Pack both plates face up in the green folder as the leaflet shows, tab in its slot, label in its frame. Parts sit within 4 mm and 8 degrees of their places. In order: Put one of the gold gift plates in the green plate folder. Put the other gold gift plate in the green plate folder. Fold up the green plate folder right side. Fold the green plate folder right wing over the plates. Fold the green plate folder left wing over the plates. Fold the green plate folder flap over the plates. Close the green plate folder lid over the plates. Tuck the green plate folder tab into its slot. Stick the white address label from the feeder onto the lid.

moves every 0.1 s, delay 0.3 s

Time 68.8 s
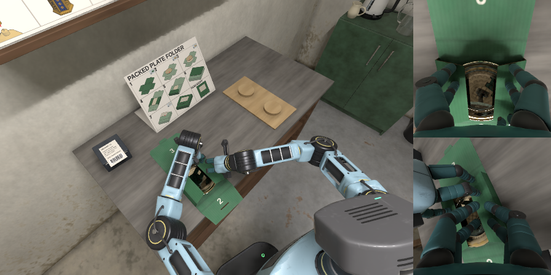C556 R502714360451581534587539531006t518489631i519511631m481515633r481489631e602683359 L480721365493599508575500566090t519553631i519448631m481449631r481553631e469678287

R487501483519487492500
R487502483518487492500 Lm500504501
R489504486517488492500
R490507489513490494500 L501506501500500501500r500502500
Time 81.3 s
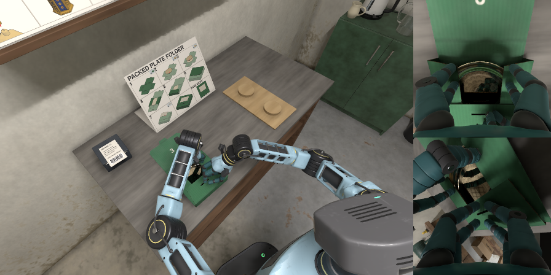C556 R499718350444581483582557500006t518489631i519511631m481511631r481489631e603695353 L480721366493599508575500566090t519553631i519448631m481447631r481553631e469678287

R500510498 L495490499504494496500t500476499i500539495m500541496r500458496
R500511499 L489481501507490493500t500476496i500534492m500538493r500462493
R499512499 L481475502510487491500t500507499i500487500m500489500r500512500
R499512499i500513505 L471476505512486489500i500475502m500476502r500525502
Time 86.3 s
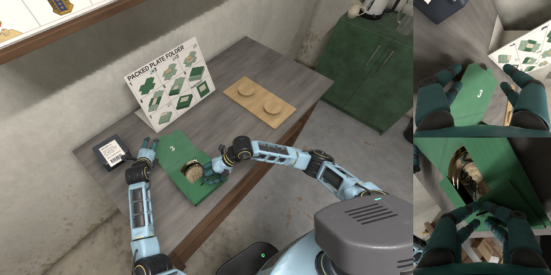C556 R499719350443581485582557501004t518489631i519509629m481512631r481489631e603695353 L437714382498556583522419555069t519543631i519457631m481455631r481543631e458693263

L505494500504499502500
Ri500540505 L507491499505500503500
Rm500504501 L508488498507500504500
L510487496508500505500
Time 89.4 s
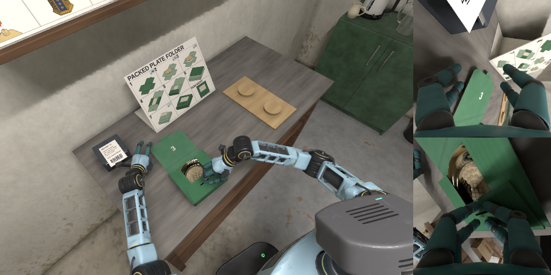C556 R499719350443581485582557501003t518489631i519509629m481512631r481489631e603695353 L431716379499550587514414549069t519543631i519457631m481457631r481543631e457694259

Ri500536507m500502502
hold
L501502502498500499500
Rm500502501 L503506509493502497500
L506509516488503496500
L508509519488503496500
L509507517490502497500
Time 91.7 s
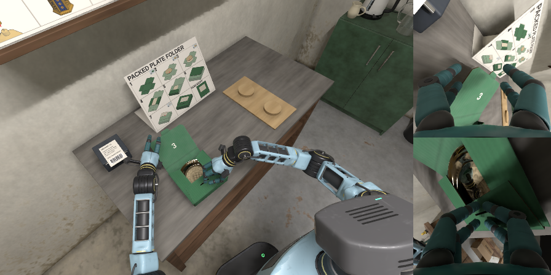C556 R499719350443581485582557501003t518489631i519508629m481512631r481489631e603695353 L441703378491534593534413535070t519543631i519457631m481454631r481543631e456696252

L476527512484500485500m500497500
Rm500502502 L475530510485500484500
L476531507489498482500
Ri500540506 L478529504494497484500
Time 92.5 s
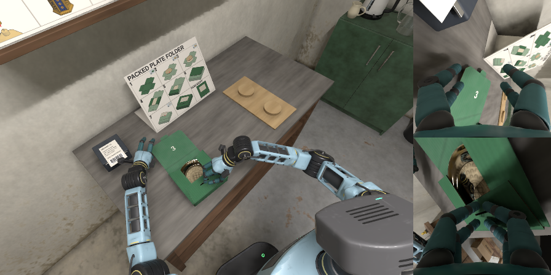C556 R499719350443581485582557501003t518489631i519508629m481511631r481489631e603695353 L433713381499549587516414548070t519543631i519457631m481457631r481543631e456692260

hold
L490504511499496499500
L481506522498492497500
Ri500541506m500504501 L480508529498490497500
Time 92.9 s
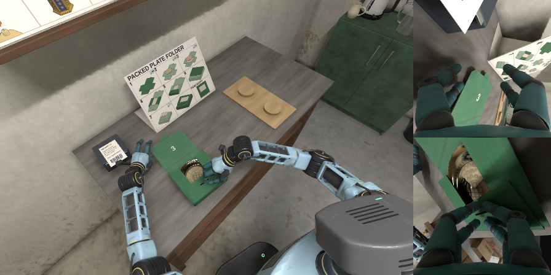C556 R499719350443581485582557501003t518489631i519508629m481511631r481489631e603695353 L431716381501549587510413549070t519543631i519457631m481457631r481543631e457692262

L486508528499490498500
L495506523499493499500
L502504518
Ri500541505 L507502514
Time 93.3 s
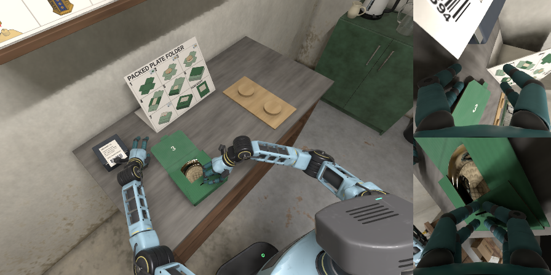C556 R499719350443581485582557501003t518489631i519508629m481511631r481489631e603695353 L427718387496551586505414551070t519543631i519457631m481457631r481543631e459690269

R499510498 L511500511500499500500
R499508498498501499500 L513496506501500500500
R499505498i500541505m500504500 L515491501503502499500
R499501498498502499500i500541505 L515483495504505497500
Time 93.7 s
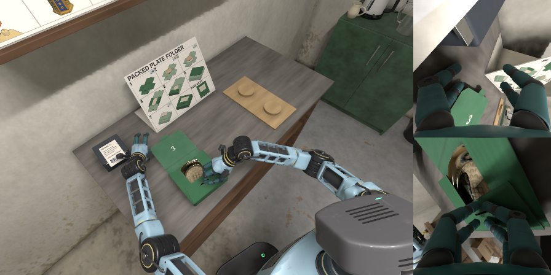C556 R499719350443581485582558501003t518489631i519508629m481511631r481489631e603696353 L427719393492551586502414552070t519543631i519457631m481457631r481543631e463687276

R500498498498503499500m500502500 L515478491505506495500
R502498499i500538505m500498500 L511481491504505496500
R505499501m500497500
R511501505i500533503 L505494497501502499500
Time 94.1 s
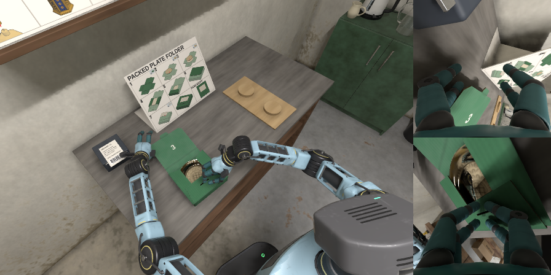C556 R498718350443581485582557500007t518489631i519512631m481514631r481489631e603695353 L431716393495549587502413549070t519543631i519457631m481457631r481543631e463688275

R515503510i500530502
R519505514i500527502 L501499500
R520505515i500524502
R516506511i500522502
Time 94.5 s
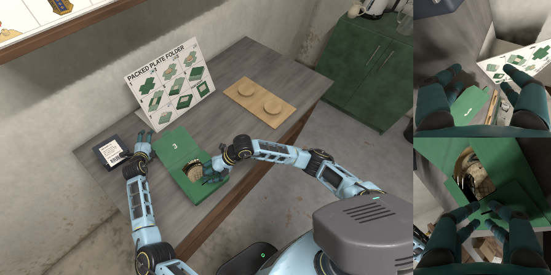C556 R499716350443581486582558498013t518489631i519519634m481512631r481489631e603695353 L434712391500547588501412547070t519543631i519457631m481457631r481543631e460689271

R511506507i500520502
Ri500519502
Ri500517502
Ri500516502
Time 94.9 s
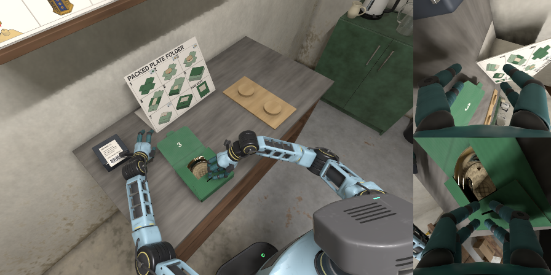C556 R504716354443581486582558498014t518489631i519519634m481511631r481489631e608694354 L434712391500547588501412547070t519543631i519457631m481457631r481543631e461689271

Ri500515503
Ri500514503
Ri500513503
Ri500513503 L502500500
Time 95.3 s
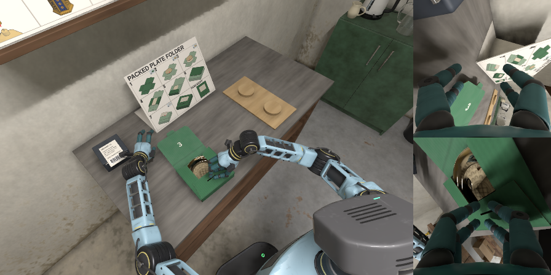C556 R505717355443581485582557498012t518489631i519517633m481511631r481489631e609694354 L433712391500547588501412547070t519543631i519457631m481457631r481543631e461689271

Ri500512503
Ri500511503 L502500500
Ri500510502
Ri500510502
Ri500509502
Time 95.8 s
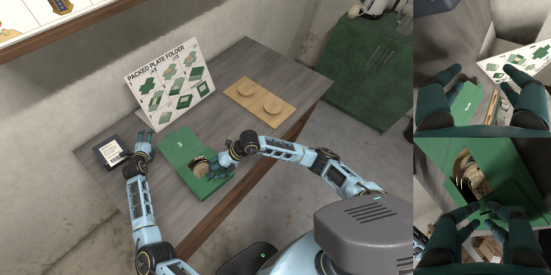C556 R505717355443581485582557497010t518489631i519516633m481511631r481489631e609694354 L434712392500547588501412547070t519543631i519457631m481457631r481543631e461689271

Ri500508502
Ri500508502
R501502499i500507502 L502502499499501500500
R501500499i500506502 L503507498498502500500
R500498499 L504511497497503500500
R500496499i500505502 L504514497
R501496499i500504502 L504514497498502500500
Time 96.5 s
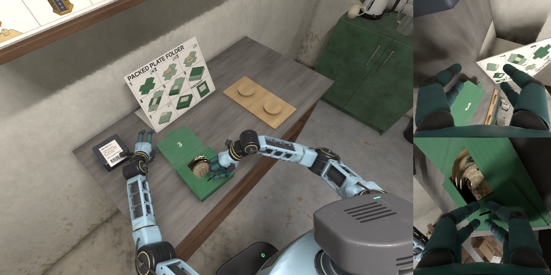C556 R505717355443581485582557497009t518489631i519515632m481511631r481489631e609694354 L434712392501547588501412547070t519543631i519457631m481457631r481543631e461689271

R501497499i500502501 L504513497
R501498499i500501500 L504509498
R501499499i500501500
R502499499i500500499 L502502499
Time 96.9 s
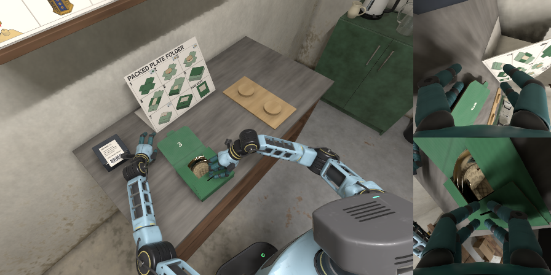C556 R505716355443581485582557497010t518489631i519516633m481511631r481489631e609694354 L435717391503549587502413549070t519543631i519457631m481457631r481543631e461690271

R503500499i500499500
R506501500i500499500
R509502502i500499500
R513502505
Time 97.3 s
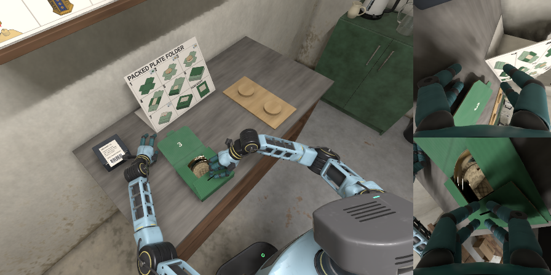C556 R505715355443581485582557497008t518489631i519514632m481511631r481489631e609694354 L436719391503550587502413550070t519543631i519457631m481457631r481543631e461691271

R515501508
R516501509
R517501511e512502499
R514501509
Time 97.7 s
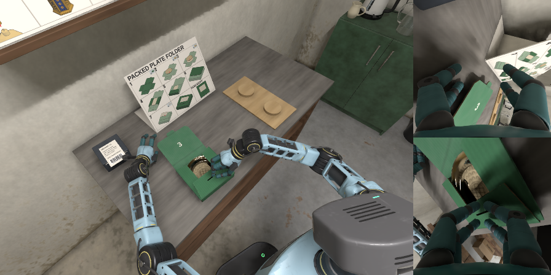C556 R508716356443581485582557497004t518489631i519510631m481511631r481489631e611694354 L435719391503550587502413550070t519543631i519457631m481457631r481543631e461691271

R510501506i500504501
hold
Ri500505501
hold
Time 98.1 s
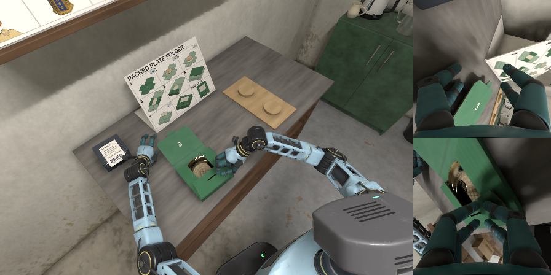C556 R513716359443581485582557497003t518489631i519509630m481511631r481489631e615694354 L436719391503550587502413550070t519543631i519457631m481457631r481543631e461691271

Ri500506502
hold
hold
Ri500506502
L501499498
Ri500507503 L501498498
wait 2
Ri500507502
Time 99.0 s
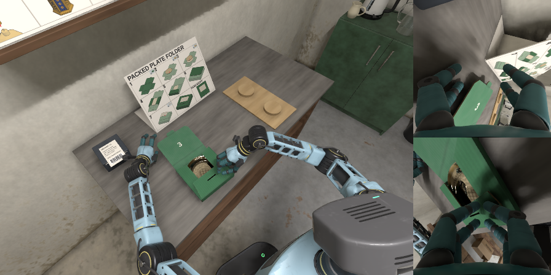C556 R513716359443581485582557497004t518489631i519510630m481511631r481489631e616694354 L436719391503550587502413550070t519543631i519457631m481457631r481543631e461691271

hold
hold
R496496499499502506500t500488500i500519501m500511500r500489500
R492493500499502512500t500478500i500535499m500523500r500477500
R490489500498503518500t500470501i500549495m500533500r500467500 L502499500
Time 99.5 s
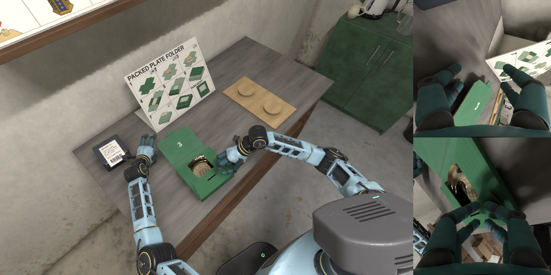C556 R513716360443581485582557497005t518489631i519511631m481511631r481489631e616694354 L436718390503550587502413550070t519543631i519457631m481457631r481543631e461691271

R491487500498503521500t500464499i500560488m500538499r500462499
R493486501498503523500t500467499i500561482m500535499r500465499
R496486501498504523500t500479499i500556480m500524499r500476499 L502500500
R499488502497504523500t500489499i500549478m500513499
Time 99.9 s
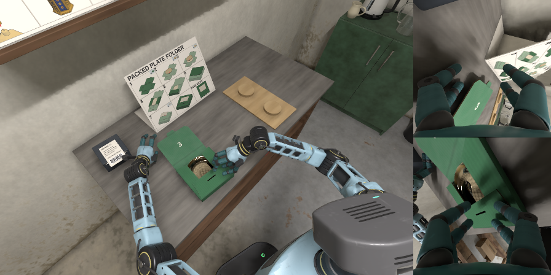C556 R511714360436575486576564496047t518469632i519532631m481530632r481470632e618696353 L436718390503550587502413550070t519543631i519457631m481457631r481543631e461691271

R502491502497504523500t500495500m500507499
R506494501498503524500i500536479m500502500 L501500501
R509498500500502525500i500531481
R512503498503501524500i500526483 L502500502
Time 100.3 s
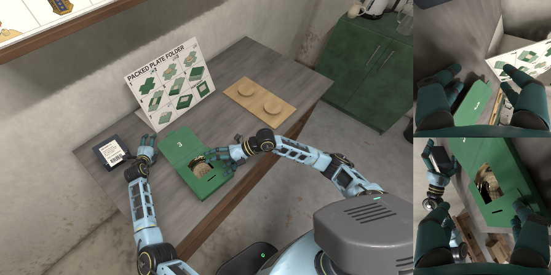C556 R508707360419558488559581493109t518436631i519562631m481564632r481436631e623699349 L436718390503550587502413550070t519543631i519457631m481457631r481543631e461691271

R513507498504501523500i500523484 L504500503
R510512498504501520500i500521485 L507500505
R507515499503501515500i500520486 L510500507
R503515500501500510500i500520486 L512500509
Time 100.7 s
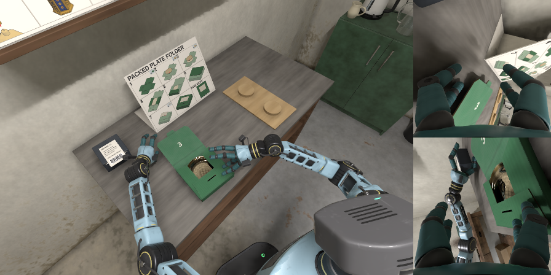C556 R510703360407536490537593494111t518433631i519573628m481566631r481434631e632704343 L436718390503550587502413550070t519543631i519457631m481457631r481543631e462691271

R499513500500500506500 L513499511
Ri500524485 L511495511
Ri500526484m500501499 L509490510501499499500
L506482506502498500500
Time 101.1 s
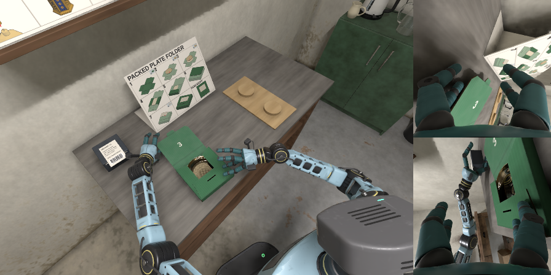C556 R514704359402521493521598498111t518433631i519567631m481566631r481434631e638707337 L439718392503550587503413550070t519543631i519457631m481457631r481543631e463691273

R496507499i500528483m500503498 L503475502503497499500e498500496
Ri500528483 L506468494503497500500
Ri500529482m500504498 L511464486
Rm500505498 L517462479m500503501
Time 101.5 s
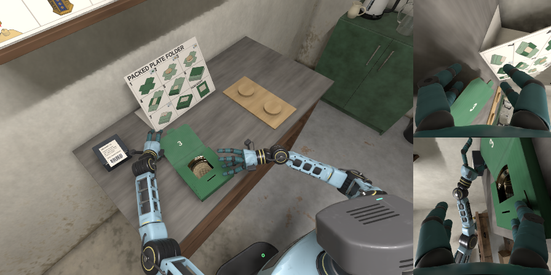C556 R514705360402519493519598499111t518433631i519564632m481564632r481434631e638707336 L443715395503549587502413549070t519543631i519457631m481456631r481543631e463690274

Ri500530482 L521462476
Ri500530482m500506498 L523463474
L525465472m500504500
Ri500530482m500506498 L527469470
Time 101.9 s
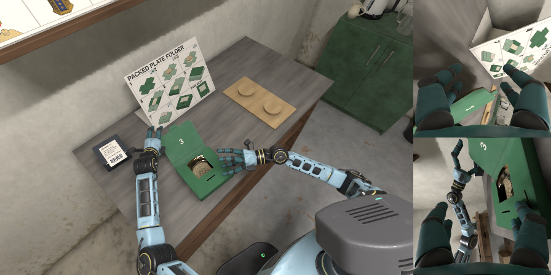C556 R514705360402518493518598499111t518433631i519564631m481564632r481434631e638708336 L445705392500547588501412547070t519543631i519457631m481455631r481543631e460691269

L528474468m500504500
Rm500507498 L530479466m500504500
Ri500530481m500507497 L532486464
L533493463
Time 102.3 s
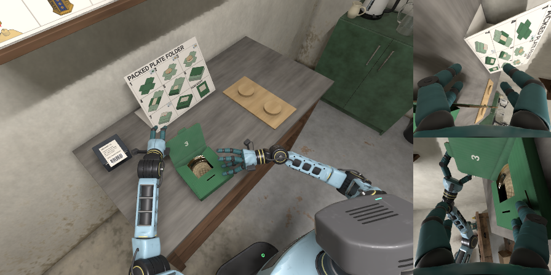C556 R514705360402518493518598499111t518433631i519564631m481564632r481434631e638708335 L452694383500547589501411547070t519543631i519457631m481456631r481543631e456691262

L533500462
Ri500531480 L533508463m500501500
Rm500507497 L531512465
Rm500508497 L523511475m500499500
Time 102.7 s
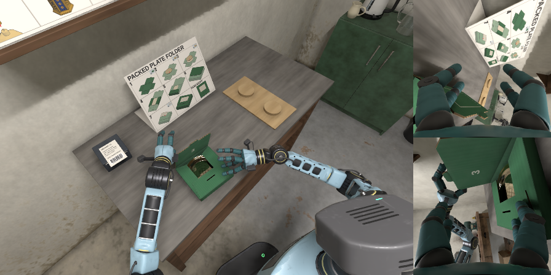C556 R514705360402518493518598499111t518433631i519565632m481565632r481434631e638708335 L462688372500546589501411546070t519543631i519457631m481459631r481543631e454692253

L514508486
Ri500531479 Lm500498500
Rm500508496 Lm500497500
hold
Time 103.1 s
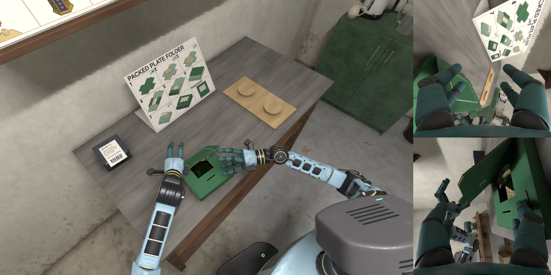C556 R514705360402518493518598499111t518433631i519565632m481565631r481434631e638708335 L471691361500546589501411546070t519543631i519457631m481460631r481543631e453694244

Lm500497500
L499501500499500499500t500494500i500506500m500505500r500494500
Ri500531478 L500505500493500499500t500488500i500512500m500512500r500488500
L500509500485500499500t500488500i500512500r500488500
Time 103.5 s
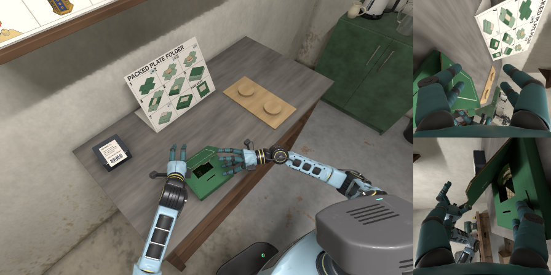C556 R514705360402518493518598499111t518433631i519565632m481565631r481434631e637708335 L472692359500547588501412547070t519543631i519457631m481459631r481543631e453695243

L501512500480500500500t500488500i500512500m500512500r500488500
Ri500532479m500509496 L502513500477500500500t500493500i500511500m500505500r500489500
L504514498476499500500t500495500i500505500m500505500r500495500
L506514497476498500500t500496500i500505500m500503500r500495500
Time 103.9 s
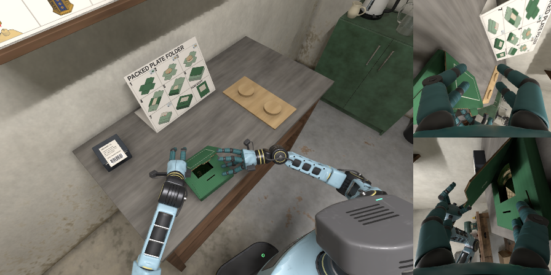C556 R514705360402517493518598499111t518433631i519565630m481565631r481434631e637708335 L472693359501554584500416554048t519531631i519468631m481470631r481532631e453694244

Ri500531480m500509496 L508514495476497499500t500495499i500506499m500507499r500494499
L509514494476496499500t500491497i500513496m500513496r500487496
L511514495476494498500t500499500i500501500m500499500r500499500
Ri500530481 L512513496477491498500t500502501i500497501m500494501r500503501
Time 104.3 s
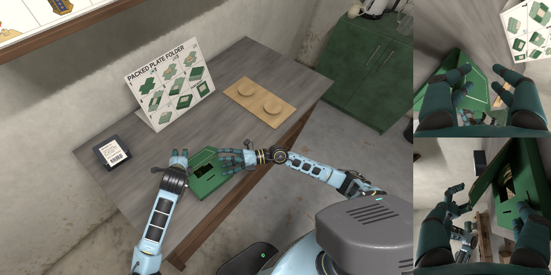C556 R514705360402517493517598499111t518433631i519566630m481565631r481434631e637708335 L474698358500574568500432574033t519524631i519476631m481477631r481525631e453690254

Ri500529482m500510496 L514513497478489498500m500490503
Ri500529483 L515513497479488498500m500492502
Ri500528484 L516512497480487498500t500501500m500493501
Ri500527484m500510495 L517512498481486497500m500493501e512487528
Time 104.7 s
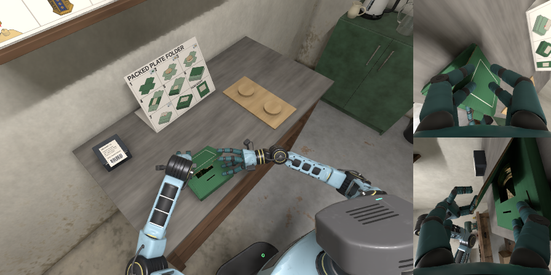C556 R514705360402517493517598499111t518433631i519566630m481565631r481434631e637708335 L477703356498588547494453588027t519522631i519479631m481480630r481521631e455687264

L517512498483484496500e510484525
L517512497484483495500e508483522
L518511496485482495500e508485519
Rm500511495 L519511494486481495500e507486516
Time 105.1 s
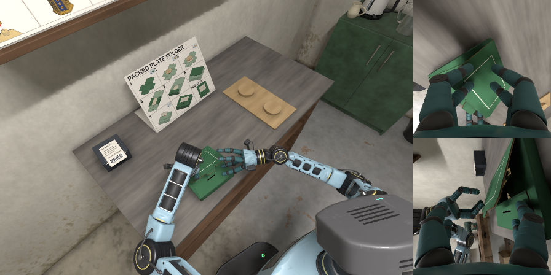C556 R514705360402517493517598499111t518433631i519565632m481565632r481434631e637708335 L482707355495596526480474594030t519523631i519477631m481477631r481523631e460685274

Ri500529482 L520509493488480495500m500497501e506488513
L520508491489480494500m500498501e504490509
L520508490491480494500m500499500e502492506
Ri500529481m500512494 L518509490492481495500e501493504
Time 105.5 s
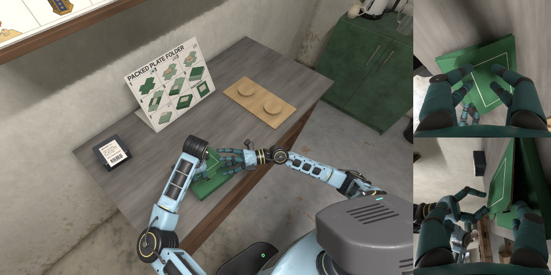C556 R514705360402517493518598499111t518433631i519565632m481565631r481434631e638708335 L488710353496600509460490591030t519523631i519477631m481475631r481523631e462680280

L514510492495486497500m500499500e499495501
L508511495498491498500m500500501e498497499
Ri500529481 L504509497m500501500e497498498
Ri500530481
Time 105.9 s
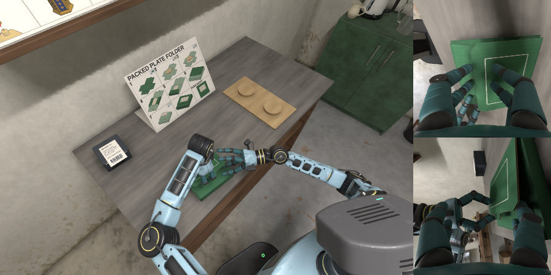C556 R514705360402517493517598499111t518433631i519565632m481565631r481434631e637708335 L494713350501600499441502581030t519523631i519477631m481475631r481523631e463677283

hold
hold
Ri500530480 L499503500
Lt500499500
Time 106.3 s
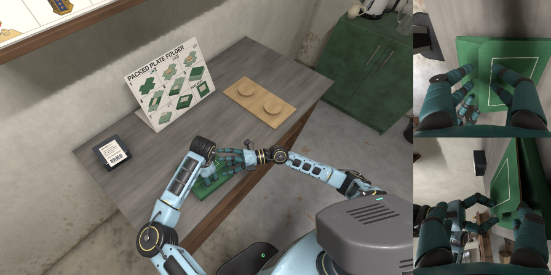C556 R514705360402517493517598499111t518433631i519565632m481566631r481434631e637708335 L496715349502600498437503577030t519524631i519477631m481477631r481523631e463676282

L499503500500500501500
Ri500530479m500512495 L500505499504500505500e496498496
Ri500530479 L500507497509501508500t500498500e491495492
L500508497511501509500e489495489
Rm500513494 L500508497510501508500
L500506498508501507500r500499500
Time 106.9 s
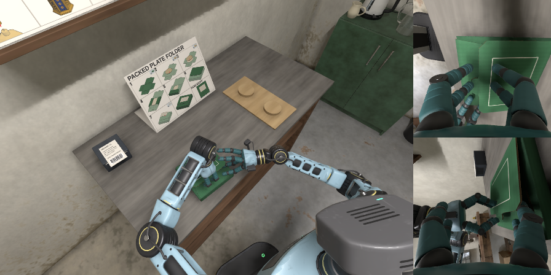C556 R514705360402517493517599499111t518433631i519565632m481566631r481434631e637708335 L496715348501600499437501577030t519524631i519477631m481477631r481523631e462675282

Ri500530480 L500506498508501506500m500499501
L500505499507501506500
Ri500530481 L500505499507500506500
Rm500514493 L499505499507500506500
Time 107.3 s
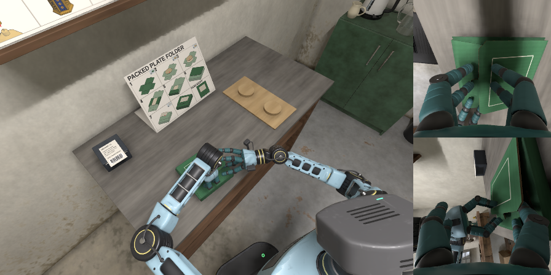C556 R514705360402517492517599499111t518433631i519566630m481565632r481434631e637708335 L496716348492599511438487577030t519523631i519477631m481477631r481523631e459674279

L499504499507500506500
L498503500508498507500m500497501
L496502502509496508500
Ri500530482 L495500504509496509500
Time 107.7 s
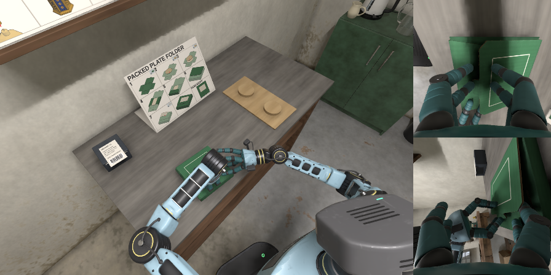C556 R514705360402517492517599499111t518433631i519566630m481565632r481434631e637708335 L497717348485597519439476576029t519523631i519477631m481478631r481523631e458674278

Ri500529483 L494499505509496508500t500501500m500497501r500501500
Ri500528484m500514493 L497500502m500498501
R498509499 L499502499
L500503498500499501500m500500501
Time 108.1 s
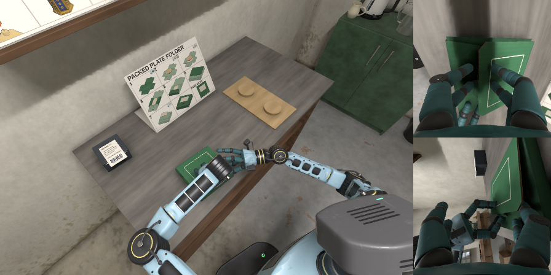C556 R514705360402517493517599499111t518433631i519566630m481566632r481434631e637708335 L496717348477594527439465571029t519522631i519477631m481477631r481523631e458675277

hold
Rm500514492 Lm500502500
L499501500500500500500r500499500
Ri500528481 Lt500499500
